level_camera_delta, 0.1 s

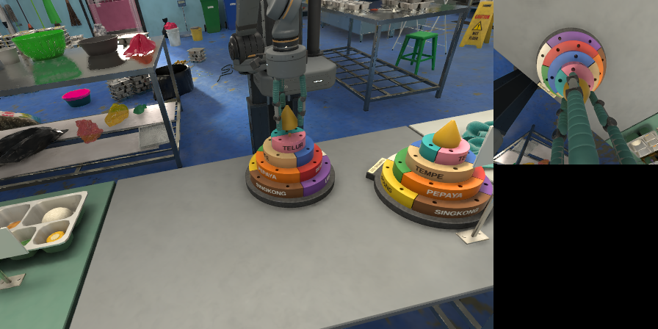R 81 372 732, 1 100 0, 24 0 -97, 57. Base. Camera 582, -6 57 82, 99 10 0

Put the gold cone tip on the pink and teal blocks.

R500504501501499500491 B500500500
